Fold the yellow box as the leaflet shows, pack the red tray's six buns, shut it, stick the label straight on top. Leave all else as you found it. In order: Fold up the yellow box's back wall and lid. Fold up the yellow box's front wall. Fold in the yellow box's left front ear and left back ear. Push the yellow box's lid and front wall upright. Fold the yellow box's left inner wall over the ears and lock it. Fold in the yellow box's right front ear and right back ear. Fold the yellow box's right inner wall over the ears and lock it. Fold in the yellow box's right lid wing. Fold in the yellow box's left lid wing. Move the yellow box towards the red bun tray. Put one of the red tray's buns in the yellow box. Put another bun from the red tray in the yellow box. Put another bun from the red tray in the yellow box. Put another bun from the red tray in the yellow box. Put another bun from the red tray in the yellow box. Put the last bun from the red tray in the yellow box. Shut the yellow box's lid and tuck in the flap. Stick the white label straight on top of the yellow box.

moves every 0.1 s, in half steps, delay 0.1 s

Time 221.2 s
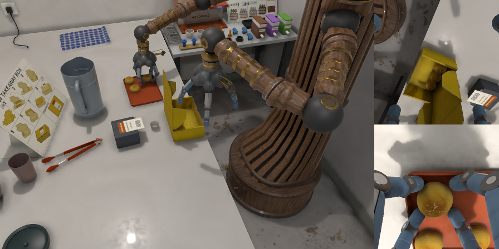C544 R441766626500600500455500411058t500462679i539500679m500539679r461500679e525677687 L520698487498600506490505401196t500609679i610500679m500390679r390500679e595646412

Rt500503499i496500499m500496499r504500499
Rt500503499i496500499r504500499
Rt500503499i496500499m500497499r504500499
Ri497500499
hold
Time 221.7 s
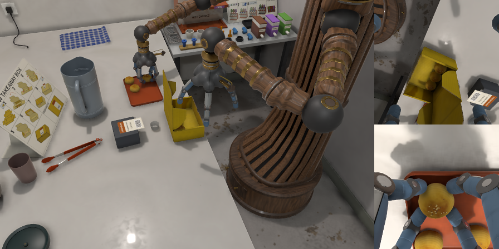C544 R441766626500600500455500411046t500467678i532500678m500533678r467500678e525677687 L520698487498600506490505401196t500609679i610500679m500390679r390500679e595646412

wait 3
Rr501500500
R502490501i499500500
R502478501i500500501
R502458501t500499500i501500500m500501500r499500500
R506442496
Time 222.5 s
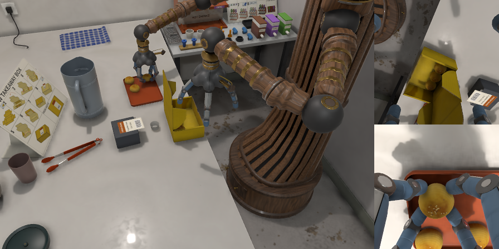C544 R441764626500600500455500411045t500468678i532500678m500533678r467500679e525676687 L520698487498600506490505401196t500609679i610500679m500390679r390500679e595646412

R527442480e499476515
R553452463499500502500t500502500i499500500m500499500r502500499
R572468450499502502500i497500500m500497500r503500499
R583480442499502502500
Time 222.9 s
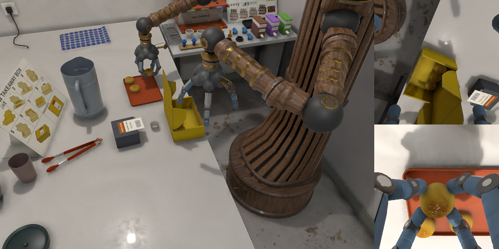C544 R447753622499600500455499411047t500467679i533500678m500534678r466500679e526672692 L520698487498600506490505401196t500609679i610500679m500390679r390500679e595646412

R585484436499502502500i498500499
R585484436499502502500e507514499
R587486437499502502500
R587486437499502502500m500500499r501500500
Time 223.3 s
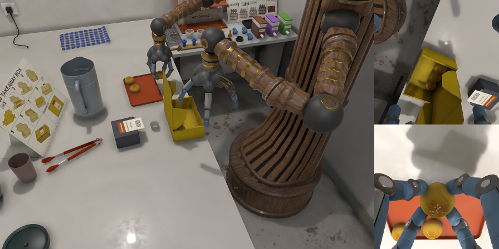C544 R465749609496600499453498412044t500468679i531500678m500532678r468500678e530676694 L520698487498600506490505401196t500609679i610500679m500390679r390500679e595646412

R585484438497502501500m500501500
R586484439497502501500i500500501
R585486436499504502500e490516473
R583486433
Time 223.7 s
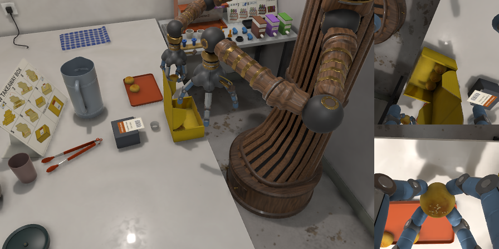C544 R484746595494600498452495412045t500468679i532500678m500533678r467500679e531681692 L520698487498600506490505401196t500609679i610500679m500390679r390500679e595646412

R567488423498502504500
R553494410497504505500
R545494404498504504500
R539494403500502504500e460512412
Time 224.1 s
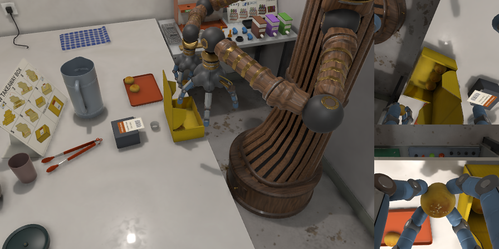C544 R500743578490600498449493414045t500468679i532500679m500533678r468500679e527686681 L520698487498600506490505401196t500609679i610500679m500390679r390500679e595646412

R531496402e458504403
R519496398501500503500e459502394
R506498399501500498500e465500395
R489500402497498492500e474498406
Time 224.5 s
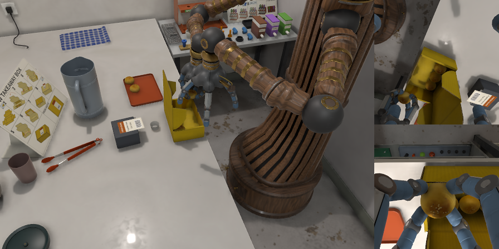C544 R506743556488599499449493415045t500468679i532500679m500533678r468500679e518687660 L520698487498600506490505401196t500609679i610500679m500390679r390500679e595646412

R471504407492496485500e482496421
R460508417487496481500e488496437
R469504452490496489500
R488500488
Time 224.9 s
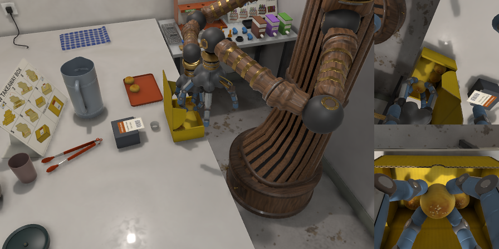C544 R502744534499600496450496414045t500468679i532500679m500533678r468500678e514686640 L520698486498600506490505401196t500609679i610500679m500390679r390500679e595645412

hold
R500496504497500501500
hold
hold
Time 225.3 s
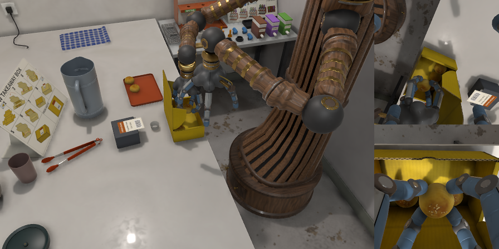C544 R500744532500600494450495413045t500468679i532500679m500533678r468500678e514686639 L520698487498600506490505401196t500609679i610500679m500390679r390500679e595645412

R502524490490498493500
R506548478480496486500
R507554477479494483500
R505548480480494486500
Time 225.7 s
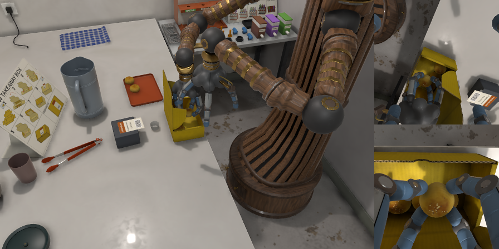C544 R501750529506599487451491413045t500468679i532500679m500533678r468500678e517691641 L520698486498600506490506401196t500609679i610500679m500390679r390500679e595646412

R506540483483496490500
R504532486486498493500
R503530488489498495500
R503528493492498494500e510512498
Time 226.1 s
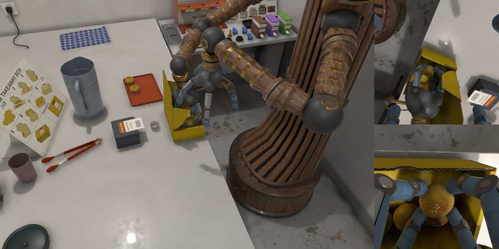C544 R502759524516596475453485413045t500468679i532500679m500533678r468500678e522698641 L520698486498600506490505401196t500609679i610500679m500390679r390500679e595646412

R504516497t500498500i502500499m500501500r498500500
R502504501496500498500t500495500i505500499m500505500r494500500
R502500501t500492500i507500500m500507500r492500501
Rt500493500i506500500r492500501
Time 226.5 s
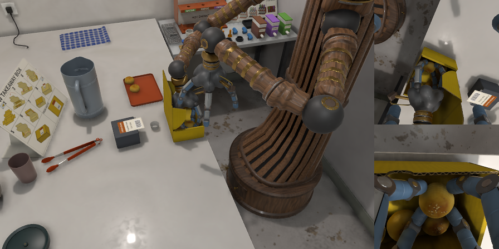C544 R502763523519594472454483413048t500466679i534500678m500534678r467500678e524700642 L520698486498600506490505401196t500609679i610500679m500390679r390500679e595646412

Rt500494500r493500501
Ri502500500r493500501
hold
R500496504502500501500
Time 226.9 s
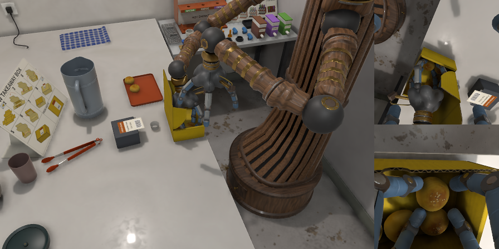C544 R502763523519594471454483413061t500459679i539500679m500540679r462500678e524700642 L520698486498600506490505401196t500609679i610500679m500390679r390500679e595646412

R499478511506502505500r495500501
R498458519513504510500t500501499i497500499m500498499r501500499
R495446524516506512500t500502499r504500499
R496440527520506514500e465454490
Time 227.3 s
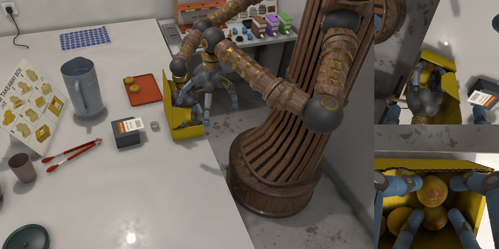C544 R502758525514596476453485413062t500458679i539500679m500540678r458500679e522697642 L520698486498600506490505401196t500609679i610500679m500390679r390500679e595646412

R498438528524506516500t500500501i502500501m500501501r500500501e462448487
R502442534523506517500t500500501i499500500m500499500r501500500e468454489
R524460558519506520500e485474517
R543478582517506521500i502500500m500501500r499500500
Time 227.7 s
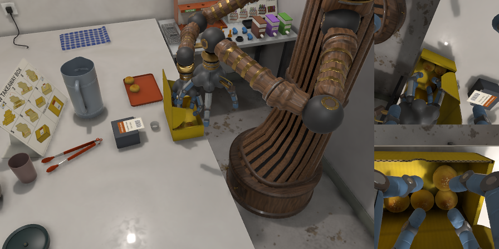C544 R500746532501600491450493414060t500459679i538500678m500539678r461500679e515688641 L520698486498600506490505401196t500609679i610500679m500390679r390500679e595646412

R538490598510504516500m500502501
R522496603504502511500i503500501
R503500605e529500598
R490502606499500497500t500499500i502500500m500502500r498500500e534492602
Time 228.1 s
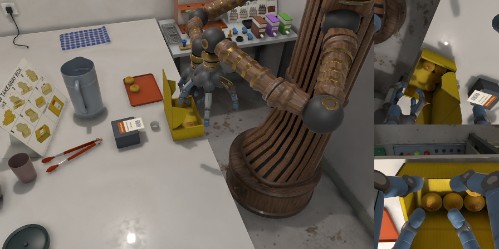C544 R506742552487599498448492415061t500460679i540500678m500540679r461500678e518688656 L520698487498600506490506401196t500609679i610500679m500390679r390500679e595646412

R477504604498498495500i501500500e537488599
R467506602501496494500t500497500i503500500m500503500r497500500
R459504600503496493500
R452506592503498493500
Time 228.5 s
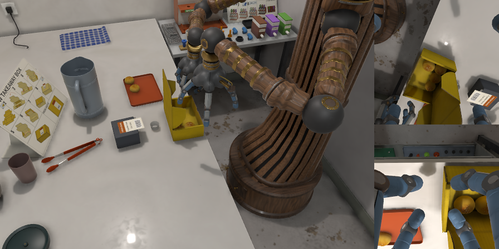C544 R501743575489599497449492414064t500458679i541500679m500542679r459500678e526686679 L520698487498600506490506401196t500609679i610500679m500390679r390500679e595646412

R431508567503498495500
R411510540502496496500e485474504
R399512525502498496500e473472487
R399512523501498498500e472476480
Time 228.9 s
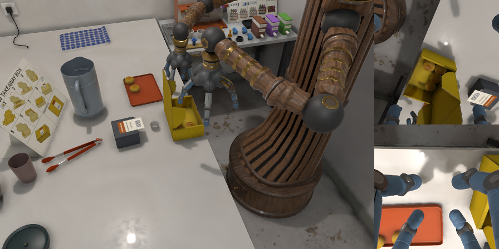C544 R486745589494600498451496413067t500457679i543500679m500543679r457500678e528681687 L520698487498600506490505401196t500609679i610500679m500390679r390500679e595646412

R399512523501498498500e472480476
R400510524501498498500e468480469
R399510523e468480465
R399512523502498501500e466480460
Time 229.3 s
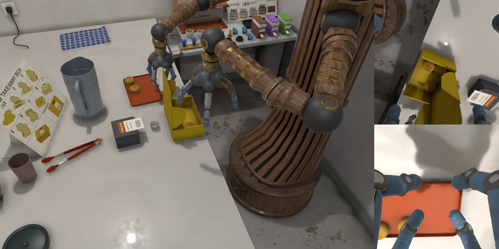C544 R463748594498600499453498412067t500457679i543500679m500543679r457500678e522676682 L520698487498600506490505401196t500609679i610500679m500390679r390500679e595646412

R399512523502498501500e465480452
R399512523500498500500e463478447
R399512523500498500500
R406510522502498501500
